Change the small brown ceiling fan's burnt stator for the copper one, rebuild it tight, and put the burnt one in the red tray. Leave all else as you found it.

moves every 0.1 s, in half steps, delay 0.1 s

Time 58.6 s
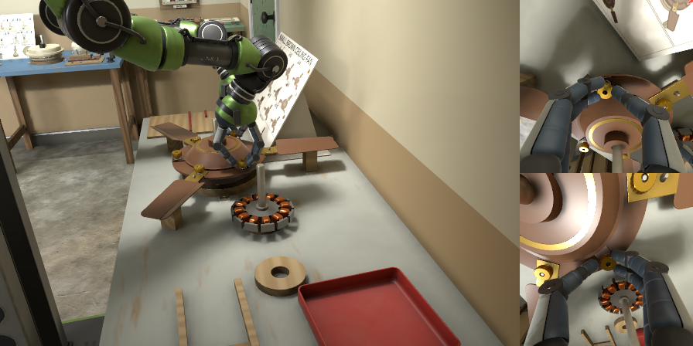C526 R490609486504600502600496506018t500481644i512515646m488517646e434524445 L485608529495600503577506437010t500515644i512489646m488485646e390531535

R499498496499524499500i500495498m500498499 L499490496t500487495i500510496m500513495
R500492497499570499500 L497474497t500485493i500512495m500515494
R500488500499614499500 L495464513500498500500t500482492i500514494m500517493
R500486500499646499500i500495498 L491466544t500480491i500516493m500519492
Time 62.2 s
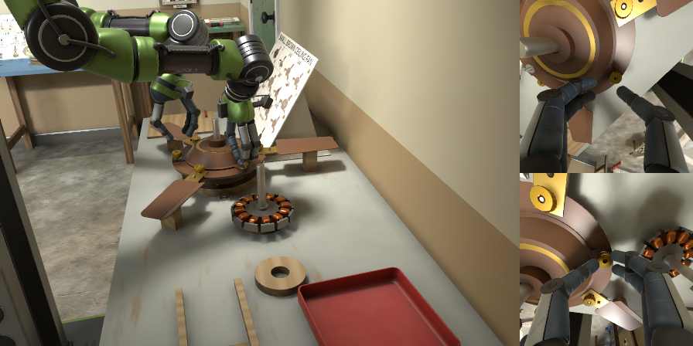C526 R490608486502600494533493406016t500481644i512514645m488515646e419530435 L451600503505600504415506448028t500523645i512478646m488478647e381532534

R501508501503658497500t500499501i500502501m500501501 L495522494499518501500
R503508503504626496500t500496502i500498501m500497501 L497510497
R501510501504584496500
Ri500496501m500495500
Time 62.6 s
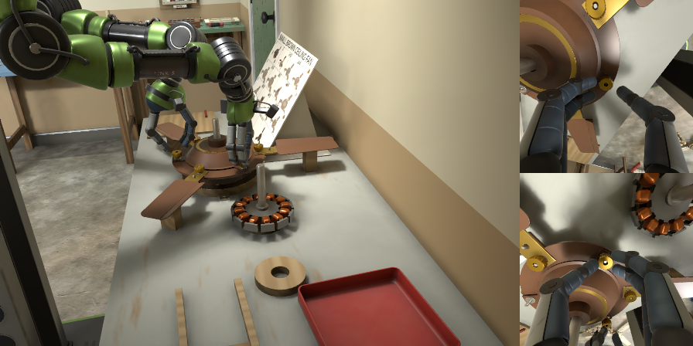C526 R491609486497600494457493410018t500479645i512514646m488514647e411531432 L450604502505600503410505457028t500523645i512478646m488478647e383531534

Ri500496500m500499499
Rt500505499i500497499m500495498
Rt500514495i500491496m500488495
Rt500521491i500485493m500482493
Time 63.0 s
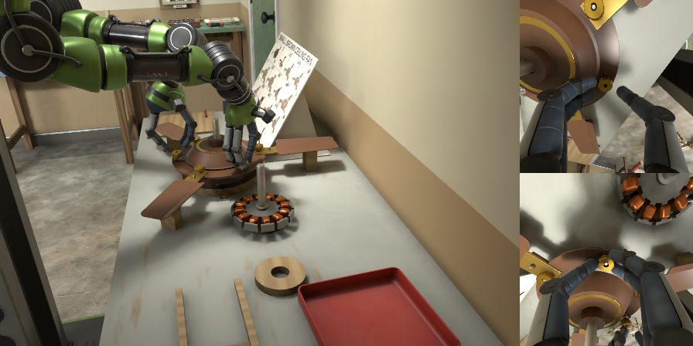C526 R491609486498600496446495416015t500481645i512512647m488513647e410531431 L450604501505600503410505457028t500523645i512478646m488478647e383531534

Rt500520490i500484492m500481491
Rm500480491 Li500501500m500501500
R499498501500476500500t500519492 L497504500500498500500t500498500i500502500m500502500
R496498501500436500500 L496510501500494500500t500494498i500505499m500505499
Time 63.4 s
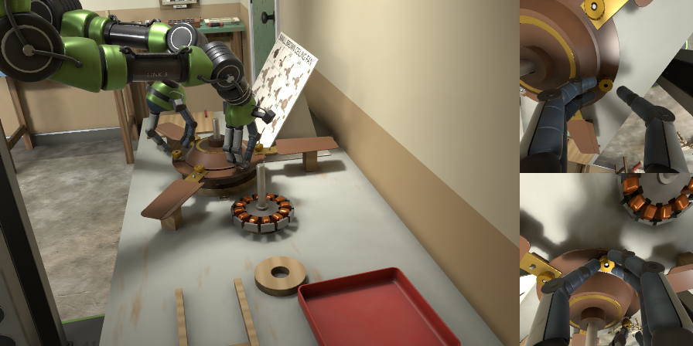C526 R491610486498600495447495416011t500483643i512510645m488513646e411531431 L450604501505600503410505457028t500523645i512478646m488478647e383531534

R496498501500394500500 L497520503500492500500t500499500i500500501m500501500
R494498500500362500500 L497526503i500499500m500499500
R493498501501344501500 L499528501t500498501i500504500m500504500
R493498501503336500500 L497522500
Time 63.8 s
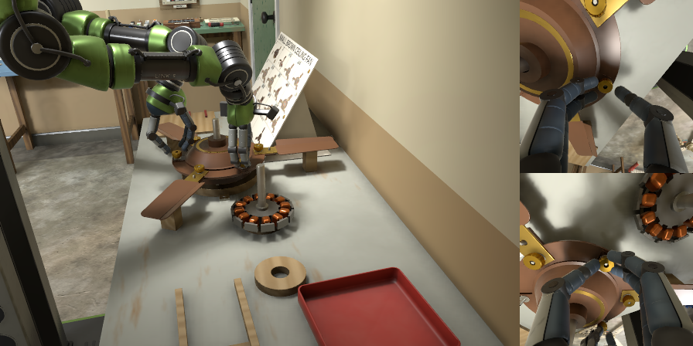C526 R491609486500600493497493400011t500483644i512510645m488512646e417530434 L450607502504600503411505454024t500521645i512480647m488480646e383531534

R493498498504332502500 Lt500496500i500505500m500504500
R492498497503332503500 L497506500499502499500t500495500i500505500m500504500
R493498495500332503500 L497502500499504499500i500502500m500504500
R493498495500332503500 L497500500500506500500t500499500i500501500m500499500
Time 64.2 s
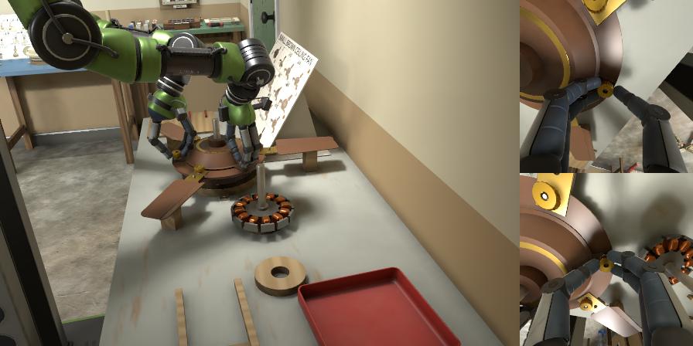C526 R491609486505600497575494435011t500483644i512510645m488512646e428527440 L450609502505600502411505454015t500517646i512484647m488485646e383531533

R493498493500352503500t500512495i500491496m500488495 L499500499500488500500t500493497i500506498m500505498
R493498493498400504500t500502499i500498499m500498499 L499500499501442499500t500484493i500513495m500511496
R495496494497466503500t500499500i500501500m500501500 L500500497501394499500t500477489i500519492m500517493
R496492496497544500500t500497500i500501500m500502500 L500500497500360500500t500478489
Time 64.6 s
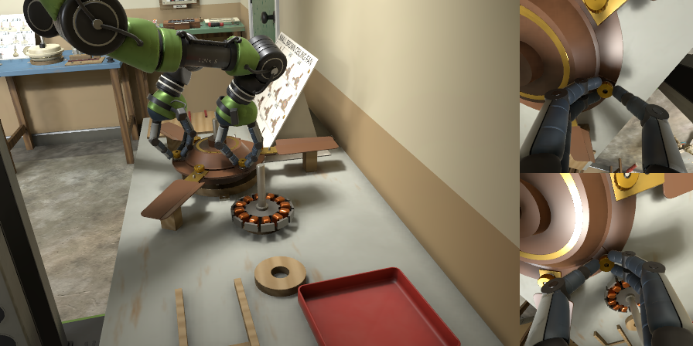C526 R490609486505600502600495501013t500482644i512512646m488513647e434524445 L450610502505600503418506444012t500516645i512486646m488486646e381532534

R496490498497604500500t500497500i500501499m500502500 L501498499500344500500m500516493
R499486499499642499500i500500499 L501498499500338500500i500516493
R500488500500658500500t500501500 L501498499499336499500
R500490503501664501500t500503500 L503498500499336499500
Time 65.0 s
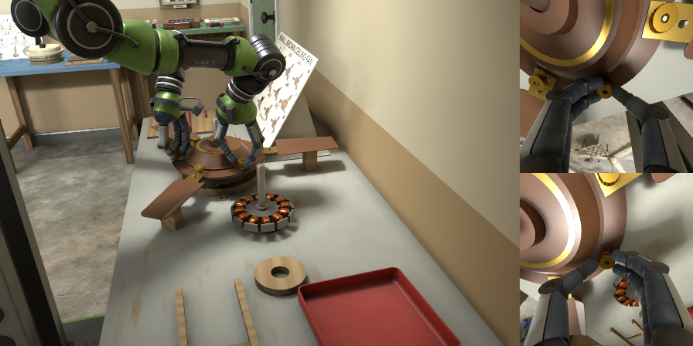C526 R490608486505600497589494455019t500479644i512515646m488516647e428527440 L450610502500600507483507402011t500515644i512487646m488486646e371531537

R500494503503662500500 L501498501497340497500
R501496504503650500500 L501498501497354497500
R501498504501636499500 L501498501499366496500
R503502503501632499500 L500498500497396494500t500489496i500508497m500508497
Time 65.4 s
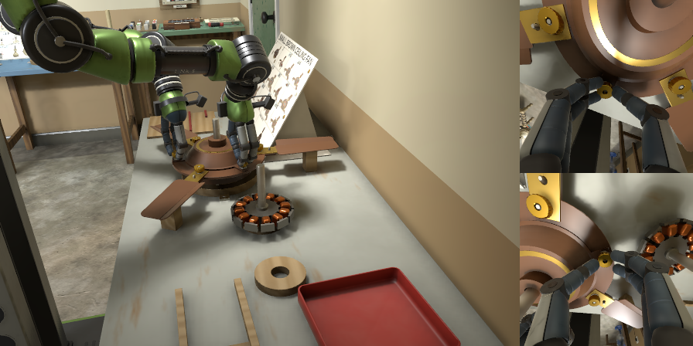C526 R490607486501600494527494404017t500481644i512514645m488516647e418530435 L451610502495600506561507421011t500515644i512487646m488486646e364530540

R501508501501634499500 Lt500499500i500500501m500501500
R501510501503626497500t500497501i500498501m500495500 L499496499499484496500t500501500i500498500m500499500
R501508501503590497500 L499494499499536499500t500502500i500498500m500497500
R499506501502552496500i500497501m500495500 L499492499500576500500t500503499i500497499m500497499
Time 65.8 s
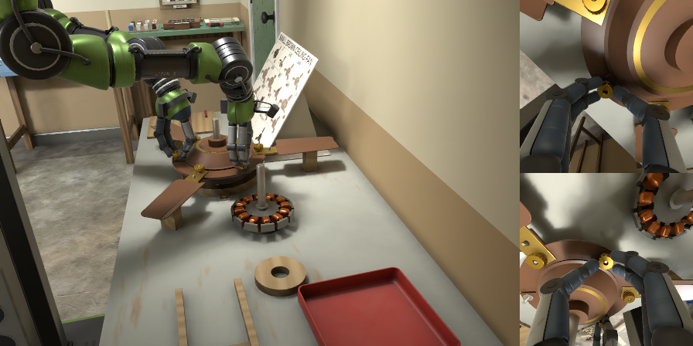C526 R491609486497600494460494409017t500480645i512514646m488514647e412531432 L451609502495600503583506445015t500518645i512485647m488485646e362530542

R501502501t500505499i500498499m500496498 L497488497500608500500m500497500
R500502500500510497500t500514495i500491496m500489495 L499488496500632500500
R499502501500480500500t500521491i500486493m500483492 L499488496497642500500
R497500500500438500500i500485493m500482492 L499492496497642500500i500498500m500499500
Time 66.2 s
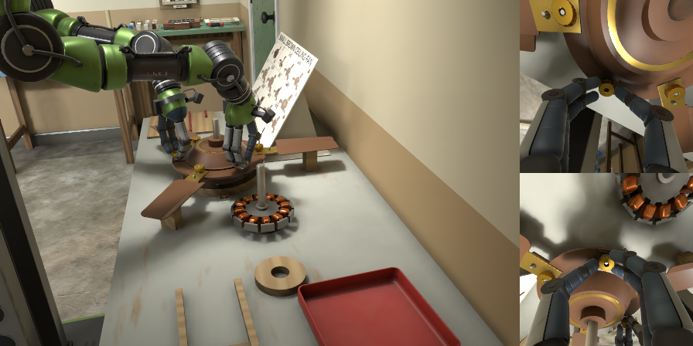C526 R491609486497600496446495416013t500483644i512512646m488513647e411531431 L450608502497600507542507409021t500520644i512483646m488482646e366530539

R496500501500396500500t500516494i500487495m500484494 L497494497497642500500
R494498500500364500500t500513495i500490496m500486494 L496498498497644500500t500500501i500498500m500499500
R494498500501346499500t500516494i500488496m500485494 L496500498499650501500t500501501m500499500
R493498498503336500500t500518492i500487494m500483493 L494506500499656501500i500499501
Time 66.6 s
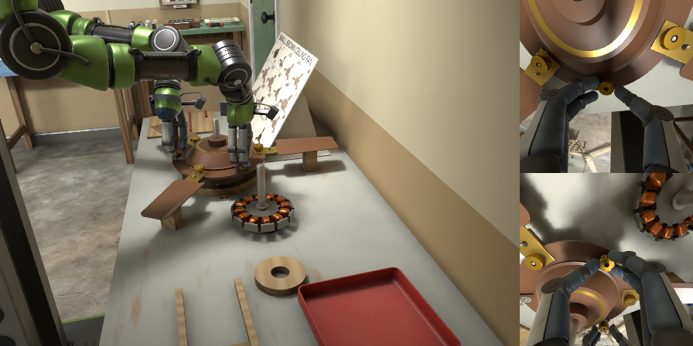C526 R491609486500600493494493400012t500483644i512511645m488512646e417530434 L450607502503600506468506406022t500520645i512481646m488481646e374531536

R493500498503332503500t500520491i500485493m500483492 L496508501500644503500t500497501i500503501m500504501
R494498497503332503500 L496510501500604503500
R494498497500332503500m500484493 L497508500501562504500t500496500i500505500m500504500
R496498496500332503500 L497504500501530501500t500495500i500506500m500506500
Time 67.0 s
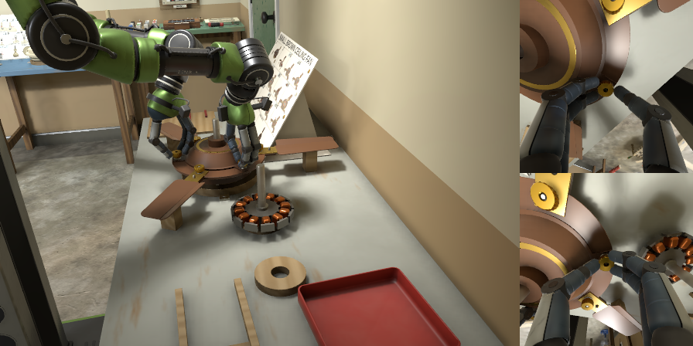C526 R490609486505600497574494433011t500483644i512511646m488511646e428527439 L450609502505600502414506449018t500518646i512483647m488484647e382531534

R495498494498348504500t500513495i500490496m500490496 L499502499501500501500t500497500i500506500m500506500
R495498494498394504500t500503499i500497499m500497499 L499500499500448500500t500494498i500505498m500505498
R494496497498458504500t500499500i500501500m500501500 L500502497500398500500t500485493i500511495m500510495
R496494498499536501500t500497500i500501500m500502500 L500500497500362500500t500477488i500516492m500516492
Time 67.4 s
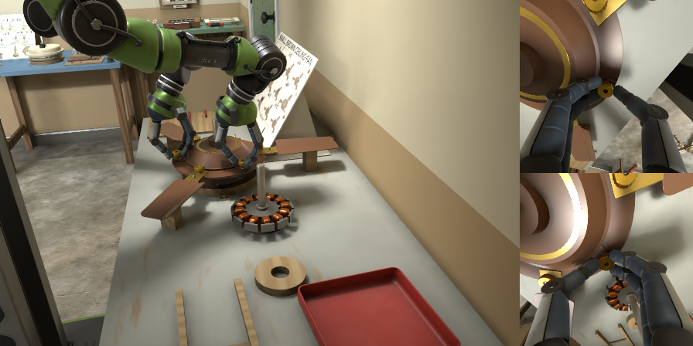C526 R490609486505600501600495500013t500482644i512513646m488512646e434524445 L450609502505600503417505445014t500517646i512486647m488486647e381532534

R496490501500598500500t500497500i500501500m500502500 L502500496500346500500t500477488m500517492
R499488501500638500500i500500499 L501498499500338500500t500478489
R499486501500658500500t500501500i500500499 L501498499500336500500
R500490503501666501500t500503500 L503498500499336499500t500479490
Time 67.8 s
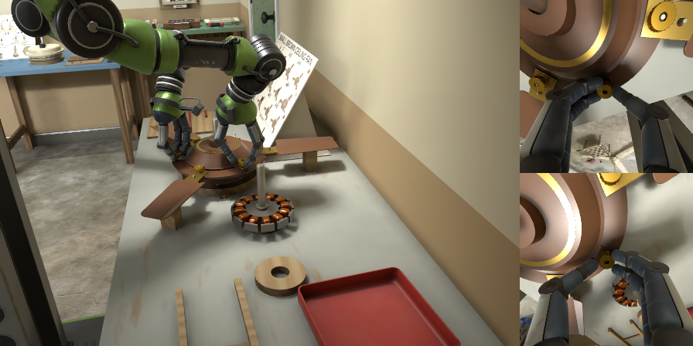C526 R490608485505600498590494457018t500479644i512516646m488514646e429527440 L450610502500600507481506402011t500515644i512487646m488486646e371531537

R500492506503664500500 L501498501499340499500
R500496506503652500500 L501498501499352496500
R500498506504636499500 L501498501499366496500
R500500503503630497500 L501498501497392494500t500488495i500509497m500509496
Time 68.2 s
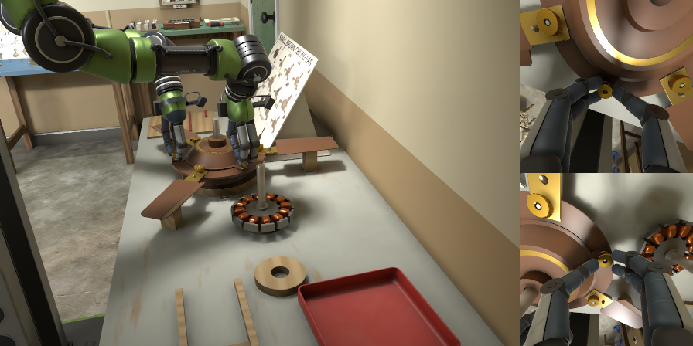C526 R490607486501600494528494404017t500481644i512515646m488514646e419530435 L451609502495600506560508420011t500515645i512487646m488487646e364530540

R501506501501632499500t500502499 L500498500t500499500i500501500m500501500
R501508501501628499500t500498501i500497501m500496500 L499496499499478496500t500501500i500499500m500499500
R501508501503594497500t500497501 L499494499500530497500t500502500i500498500m500498500
R501508501503556497500i500497501m500499500 L499492499501572499500t500503500i500497500m500497500
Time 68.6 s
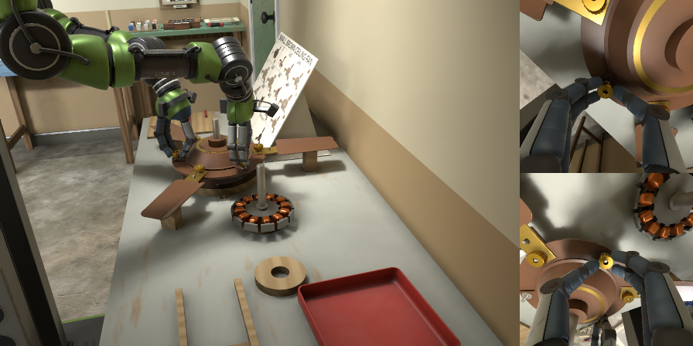C526 R491608486497600494461493408016t500480645i512514646m488514647e412531432 L451609502495600503583505445015t500518645i512485647m488485647e362530542

R501504501i500495500m500501500 L499488499500606500500i500497500m500497500
R500502500500512497500t500507498i500494498m500493498 L499488496500630500500
R499502501499484499500t500516494i500488494m500485494 L499488496497642500500t500501499
R496500501499442499500t500522490i500483491m500480491 L499492496497644500500t500500499
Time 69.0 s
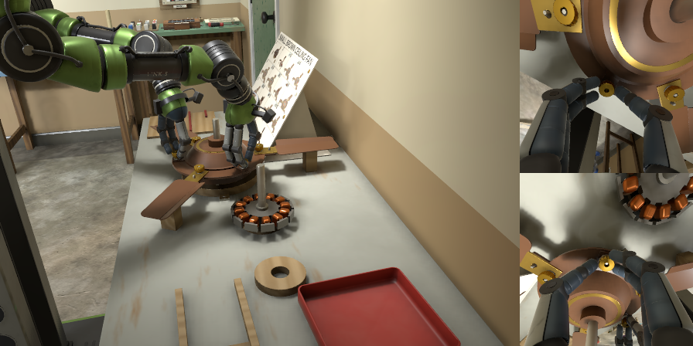C526 R491609486497600496445495416014t500482644i512512647m488514647e411531431 L450608502497600506544507410021t500520645i512482647m488482647e365530539

R496500501500398500500t500520491i500484492 L497494497497642500500i500498500m500498500
R496498501500366500500t500516493i500487494m500484493 L496498498497644500500t500500501
R494498500501348501500t500513495i500490496m500487495 L496500498499650501500t500501501
R493498501501338501500t500514495m500486495 L494504500499654501500i500499500
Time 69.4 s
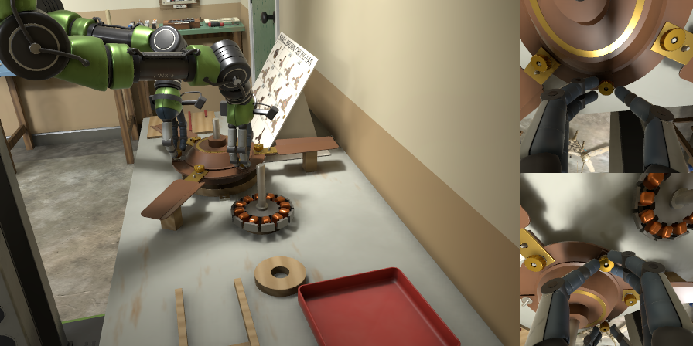C526 R491609486500600493493494400012t500483644i512510645m488512646e416530434 L450607502503600506470506405023t500521645i512481647m488480647e374531536

R493498498503334503500t500517493i500488495m500485494 L494508500500648503500t500496500i500505500m500505500
R493498498503332503500t500519492i500486494m500483493 L494510500500608503500
R493498495503332503500t500520491i500485493m500482492 L496508501501566504500t500496500i500505500m500505500
R493498495500332503500 L497504500501530501500t500501500i500505500m500505500
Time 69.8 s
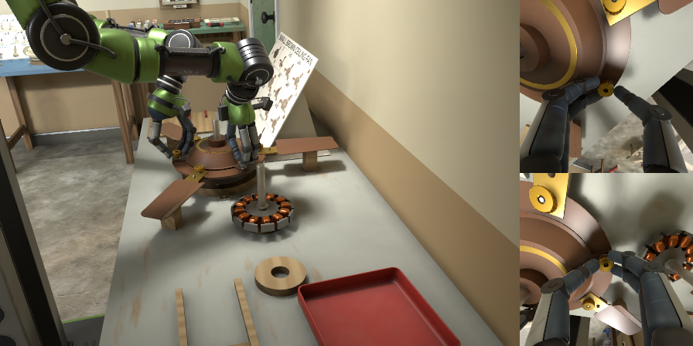C526 R491609486505600496572494431012t500482644i512511646m488512646e428527439 L450609502505600502414506449017t500518645i512484647m488484647e382531534

R493498495500344503500t500514494i500489495m500488495 L497502500501504501500t500496499i500504499m500504499
R493498495498388504500t500504499i500497499m500496499 L499502499501454499500t500487495i500510496m500509496
R493496495498448504500t500499500i500501500m500501500 L497502497500404500500t500479490i500515493m500514493
R496494496499528501500t500497500i500501500m500502500 L500500497500364500500t500478489i500516493m500516493
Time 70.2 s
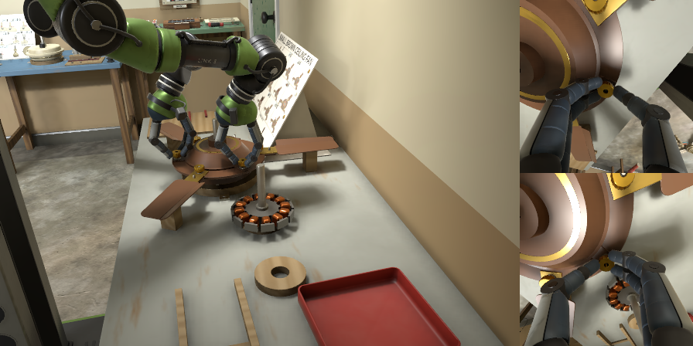C526 R490609486505600501600495500013t500482644i512513646m488513647e434524445 L450609502505600503416506446013t500516645i512486646m488486646e381532534

R496490498499594499500t500496500i500501499m500502499 L502498496500346500500i500516493
R497488500499638499500t500497500m500501499 L503498497500340500500
R499488501500658500500t500501500 L503498497499336499500
R501490501501664501500t500503500 L503498500499336499500t500480491
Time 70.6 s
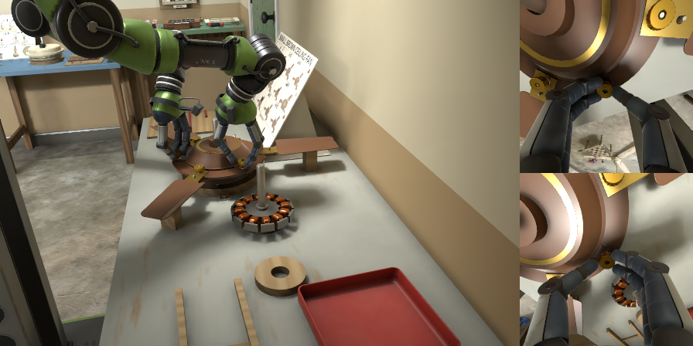C526 R490608486506600498591494459020t500479644i512516646m488516646e429527440 L450609502501600507479507402011t500515644i512487646m488487646e371531537

R501494504503664500500 L503498500499340499500
R501496504503652500500 L503498500497352497500
R501496504503638500500i500501500m500501500 L503498500499366496500
R503500503503630497500 L503498500497390494500t500487495i500510496m500509497
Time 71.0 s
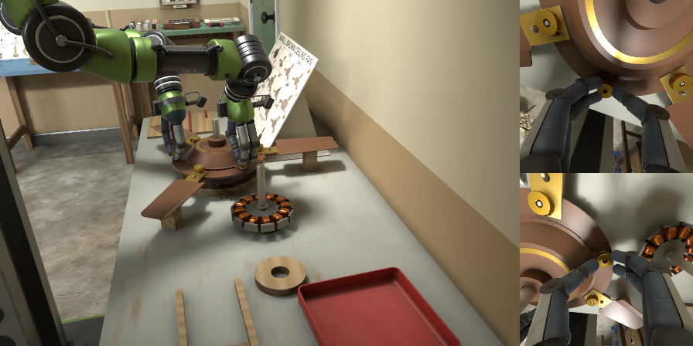C526 R490607486501600494530494405017t500481644i512515646m488516646e419530435 L451609502495600505558507419011t500515644i512487646m488487646e364530540

R503504503501634499500 L501498501499428496500t500498499i500502499m500502499
R501508501503630497500t500497502i500497501m500496501 Lt500501500i500499500m500499500
R501508501503600497500i500497501 Lt500502500i500498500m500498500
R501508501503560497500t500497501i500497501m500496500 Lt500503500i500497500m500498500
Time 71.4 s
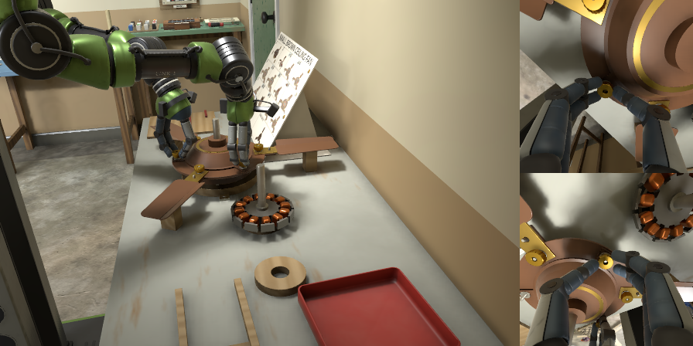C526 R491608486497600494462494408018t500479645i512515646m488515647e412531432 L451609502495600502585506447015t500517644i512485646m488485646e362530542

Ri500495500m500494500 Lt500502500
Rt500506498i500496498m500495498 Lm500499499
R499500501t500515495i500490496m500488495 Lt500499500
Rt500522491i500485493m500482492
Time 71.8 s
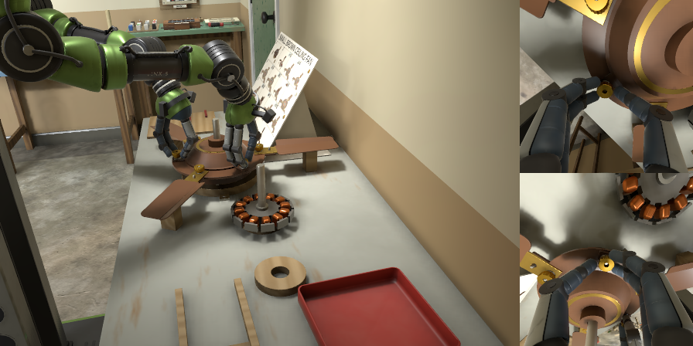C526 R491609486497600496446495416015t500481645i512512646m488514647e411531431 L451609502495600503585506448019t500520644i512483646m488483646e362530542

Rt500520491i500484492m500481491
Rt500520491i500483492m500480491
R499498501499492499500i500484493 L499498499500508500500
R496498501499462499500t500519492m500479491 L496494498500540500500m500501500
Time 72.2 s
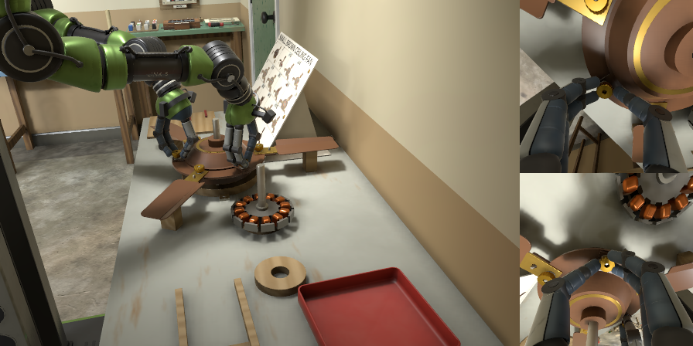C526 R491609486497600496446495416011t500484644i512510645m488513647e411531431 L451609502495600503585506448019t500518644i512483646m488482646e362530542

R496498501500426500500 L496492498500572500500
R496498501500394500500 L496488498500604500500
R494498500501366501500 L497488497499628499500i500498500m500498500
R493498501503348500500 L497490497499646499500
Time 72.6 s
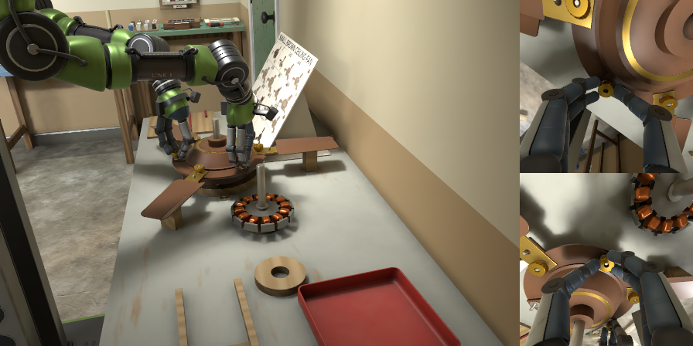C526 R491609486499600494480494402011t500483644i512509645m488512647e415530433 L451608502496600505561507421019t500519645i512483646m488483645e364530540

R492498500503338500500 L496492496497654500500
R493498498501334501500 L497494497497658500500
R492498497501332501500 L494498497497660500500
R493498495500332503500 L496500498499660501500
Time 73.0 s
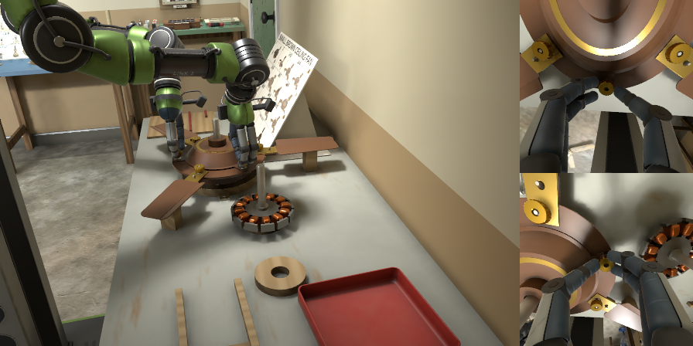C526 R491609486505600496560494421011t500483644i512510646m488512647e426528438 L450607502501600507485507401021t500519645i512481646m488481646e372531537

R493498493500332503500 L494506500500660503500
R493496493498356504500t500511496i500492497m500489496 L496508501500638503500t500497501i500504500m500503501
R493496493498404504500t500501500i500499500m500499500 L497508500500596503500
R495496494497474503500t500498500i500501500m500501500 L497506500500554503500t500502501i500504501m500503501
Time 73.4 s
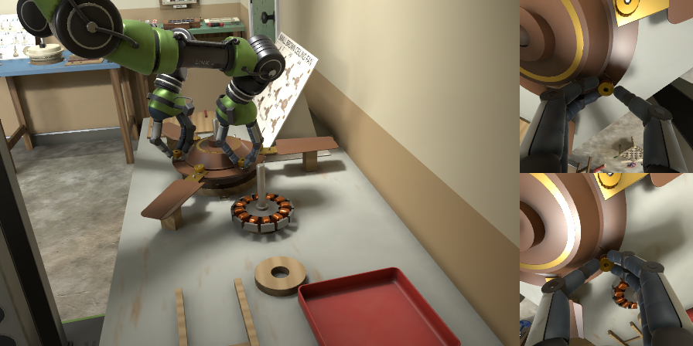C526 R490609486506600501600494493012t500483644i512511646m488513647e433525444 L450608502506600503418506442019t500518645i512482646m488482646e381532534

R496492496499550501500t500497500i500501499m500502499 L499504499501524501500t500503500i500504500m500504500
R497490497497608500500t500496500i500501499m500503499 L499502499501488501500i500500499m500505500
R499488499500644500500 L497500497501438501500i500499500m500502500
R499488501500660500500t500501500i500500499 L499500496500390500500t500491497i500507498m500505498
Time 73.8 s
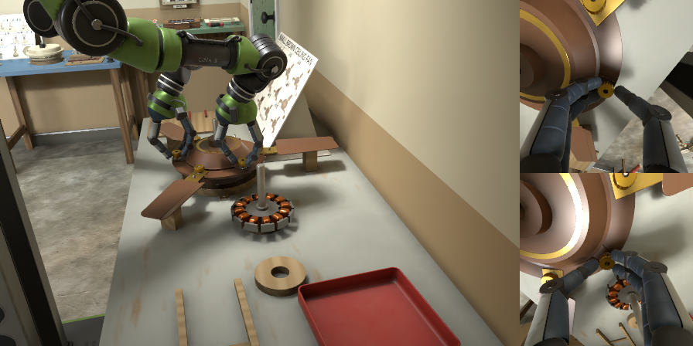C526 R490608486505600499596495472019t500479644i512515647m488516647e430526441 L450609502505600502412505452018t500520646i512485646m488485647e382531534

R500492503500666500500t500503500 L499500496500358500500t500482493i500514495m500512495
R500494503500668500500 L500498497500344500500t500477489i500519492m500518492
R500498503503668500500t500501500i500504500m500504500 L501498499500338500500t500480491i500516493m500518492
R501500501503666497500 L500496500499338499500i500516493
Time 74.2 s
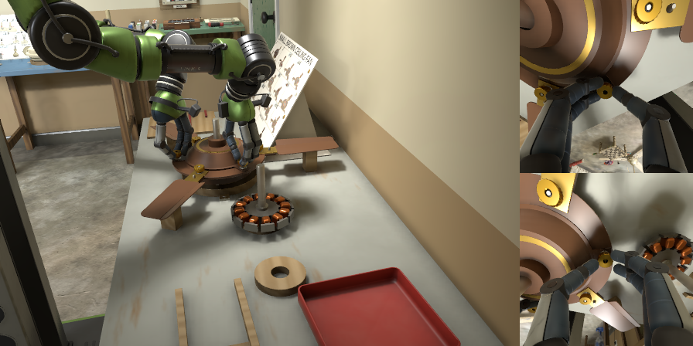C526 R490607486502600494542493409018t500481645i512515646m488517647e420529435 L451609502502600506464506407011t500515644i512488646m488486646e373531536

R501504501503660497500m500503500 L500496500499342499500m500518492
R503506503503644497500t500498501i500497501m500495500 L500496500497348497500
R503506503504602496500i500497501m500495500 L500496500497360497500
R503504503504560496500i500496500m500495500 L500496500499370496500
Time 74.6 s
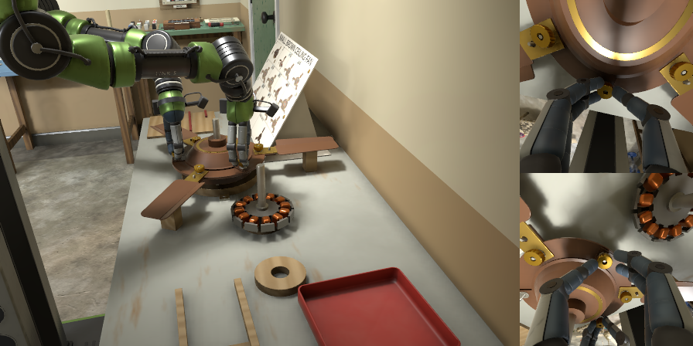C526 R490608486497600494462493408022t500479645i512517646m488518647e412531432 L451609502496600506545507411011t500516644i512488646m488487646e365530539

R501502501i500495500m500495500 L501496499499396496500t500489496i500508497m500510496
R499502501500512497500i500495500m500495500 L500496497499434496500t500499500i500501500m500501500
R499500501i500495500m500500499 L500496497499484496500t500501500i500499500m500499500
R499496501499504499500t500503499i500498499m500497499 L497492497500536497500t500502500i500498500m500498500
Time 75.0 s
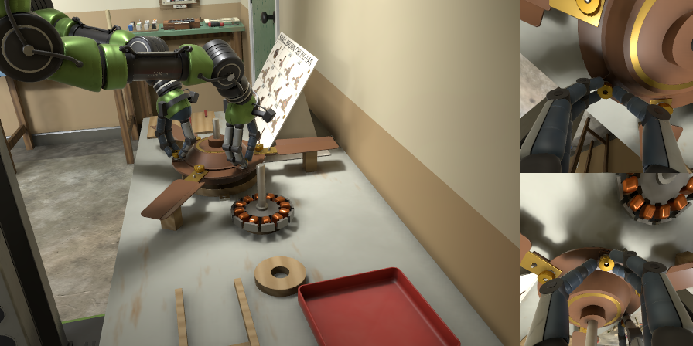C526 R491609486497600496446495416018t500478646i512513647m488514647e410531431 L451609502495600503583506445014t500517644i512487646m488485647e362530542

R500494500t500510497i500493497m500492497 L497490497500578500500t500503499i500498499m500497499
R499494501500472500500t500517493i500487494m500486495 L497488497500606500500
R499494501500430500500t500521490i500483492m500482492 L499488496499622499500
R496494501500390500500t500516493i500487494m500486494 L497490497497632500500i500497500m500498500
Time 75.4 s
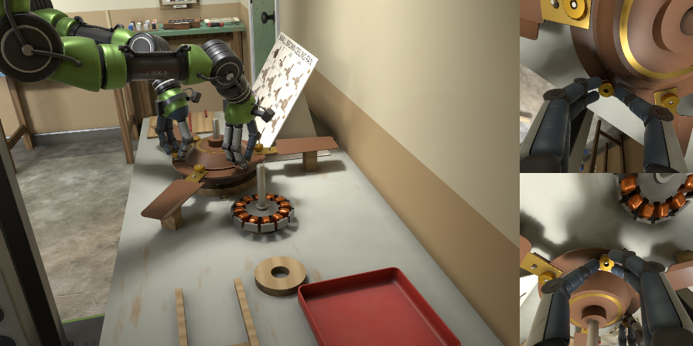C526 R491609486498600495450494414012t500483644i512511646m488513646e411531432 L451608502496600506558507418019t500520644i512485646m488482646e364530540

R496494501503360500500t500514495i500489495m500487495 L497492497497642500500t500500501i500496500m500498500
R494494500503344500500t500516493i500487494m500486494 L497494497497650500500i500496501
R493494498504336502500t500518492i500486493m500484493 L494498497497656500500t500501502
R493494498501334501500t500519491i500485492 L496502498499658501500t500501501
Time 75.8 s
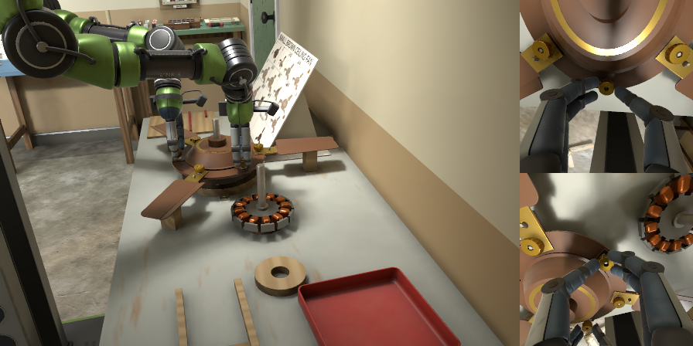C526 R491609486502600494518494402012t500483644i512510646m488512646e419530435 L450607502501600506487506401022t500520645i512481646m488480646e372531537

R493494498501332501500i500485493 L494506500499658501500
R493494495500332503500 L494508500500642503500t500495500i500505500m500504500
R495494494500332503500 L494508500500600503500
R493492493498350504500 L496506501501556501500t500495500i500505500
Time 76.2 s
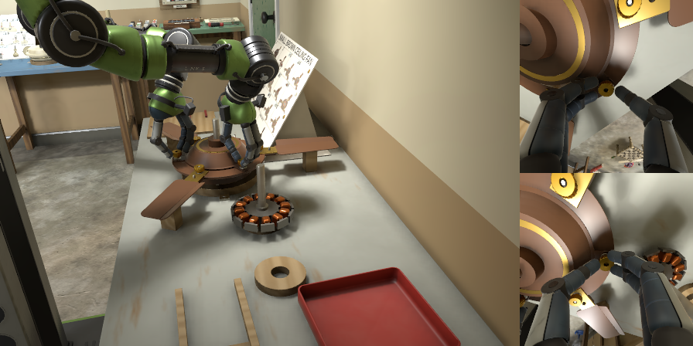C526 R491609486506600498588493453011t500483644i512510646m488512646e430526441 L450608502505600503419506441019t500519645i512482647m488482646e381532534

R495492494498396504500 L497504500501524501500t500501500i500505500m500504500
R495494494 Lt500501500i500500499
R495494494m500483492 Li500499500m500504501
Lt500492497i500505498m500503499
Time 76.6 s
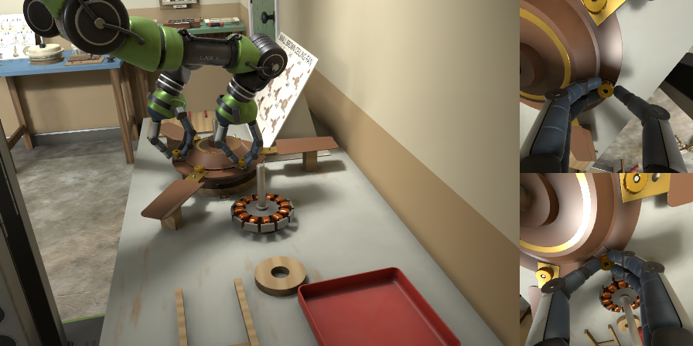C526 R490608486505600502600495506011t500484643i512511646m488513647e434524445 L450609502505600502411505455016t500519646i512485646m488485646e383531534

Lt500485494i500512496m500508496
Rt500516493i500483491m500481491 Lt500485494i500512496m500509496
Lt500485493i500513495m500511495
Rt500513495i500484493m500484493 L497498500500496500500t500485494
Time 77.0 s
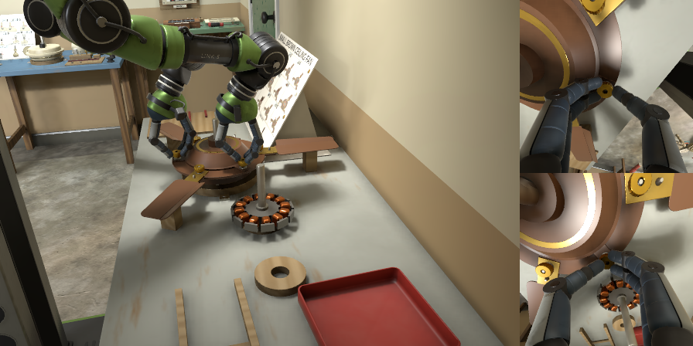C526 R490607486504600502600495508004t500489641i512510646m488511646e434524445 L450609502505600502411505456012t500516644i512486646m488486646e383531533

R495490494499508499500 L499498499500462500500t500486494
R497476494499516499500 L500498497500418500500
R506466495499532499500 L500498497500376500500t500485494i500513495m500512495
R519458494499548499500 L500496497500352500500t500482492i500515494m500514494
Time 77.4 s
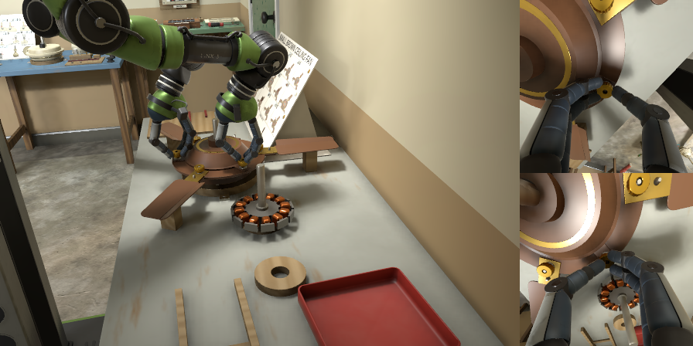C526 R490607486505600501600495504004t500489642i512511647m488511646e433525444 L450609502504600504423505437012t500516644i512487646m488486646e380532535

R530470494499576499500t500511495i500483492m500485493 L500496497500340500500t500480491i500515494m500515494
R543496496499600499500m500490496 L501498499499336499500t500479490i500516493m500516493
R552516498500620500500t500489507i500506504m500507504 L503498500499336499500i500517493
R543520499501600501500t500492507i500503504m500503504 L501496499499372499500
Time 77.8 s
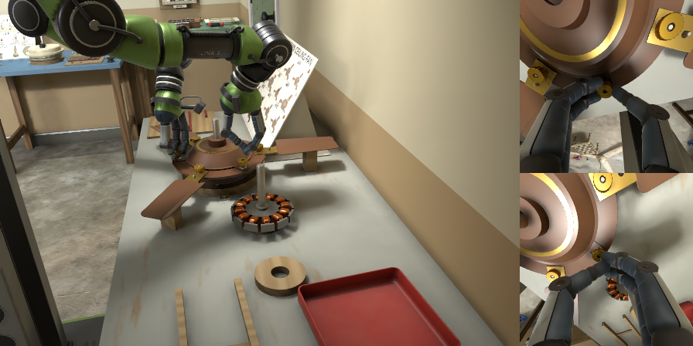C526 R495603485505600498594494465000t500496639i512501643m488502643e434525442 L450609502500600507494507400011t500515644i512487646m488486646e369531537

R524514500501566501500t500495505m500501503 L500496500497420497500
Rt500501502 L499496499497462497500
Rt500504500 Lt500482492i500514494m500515494
Ri500499500 Lt500486495i500511496m500511496
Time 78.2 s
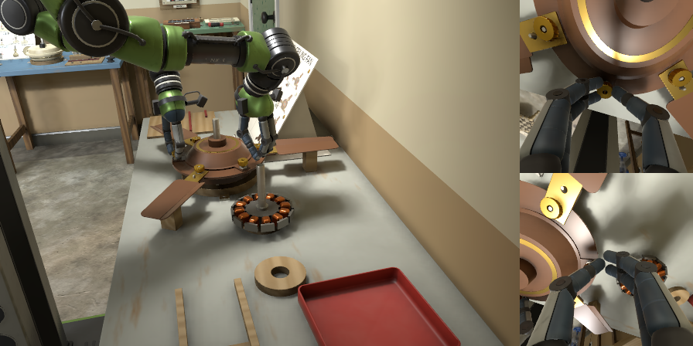C526 R500605485503600497575495434000t500491646i512504647m488504647e435525441 L451609502497600505538506408011t500515644i512487646m488486646e365530539

Rt500509496i500492497m500493497
Rt500516491i500486493m500486493 Lm500512495
Rt500519488i500484491m500484491 L499500499
Rt500513493i500489494m500489494
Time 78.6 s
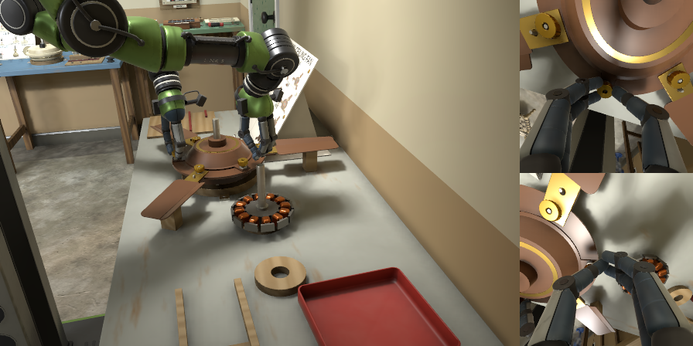C526 R500605485504600497574495433000t500496643i512501645m488501645e435525441 L451609502498600505539506408012t500515645i512487646m488486646e365530539

R497496500500504500500t500509495i500493496m500493496 L499498499500488500500
R493494501500516500500t500498499i500504499m500504499 L499498499500460500500
R487490501500534500500t500485502i500517501m500517501 L501498499500434500500
R477482502500560500500t500480503i500522502m500522502 L501498499500416500500
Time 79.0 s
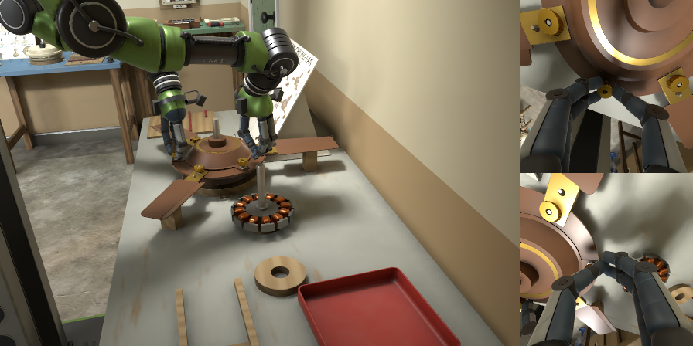C526 R499605485503600497570495429000t500492643i512506645m488506645e433525440 L451609502496600505553506415012t500515645i512487646m488486646e364530540

R470476503500584500500i500518502m500518502 L501498499499422499500t500492497i500507497m500507497
R463472504500602500500m500509501 Lt500499500i500501500m500501500
R462476506500606500500t500497500i500503500 Lt500502500i500499500m500499500
R463486507500600500500 Lt500503500i500498500m500498500
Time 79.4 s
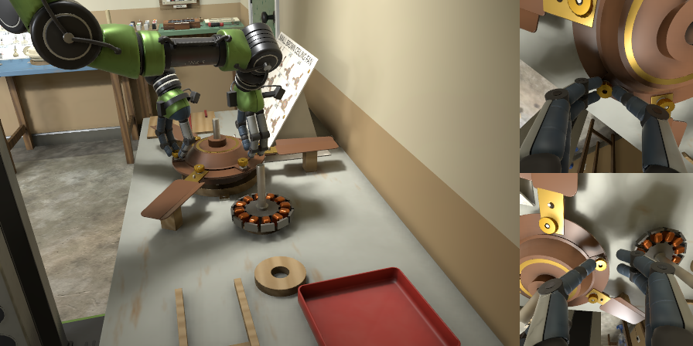C526 R494601486501600495529494405030t500476646i512523647m488523647e422529436 L451609502495600503577505437015t500517645i512485647m488484647e362530541

R470502506500582500500 Lt500504500i500497500m500497500
R480518502501552499500
R490524501t500501500 Lt500501500
R494520500501510499500 Li500499499
